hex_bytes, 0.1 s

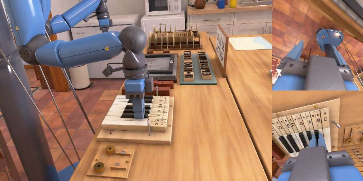R -21 363 599, 0 100 0, -18 0 -98, 10. L -186 284 1236, 0 100 0, 17 0 -99, 94. Base. Camera 1294, -4 43 90, 100 9 0

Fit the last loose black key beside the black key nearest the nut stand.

8008007F9800800800BAF800800800800800800000800800800
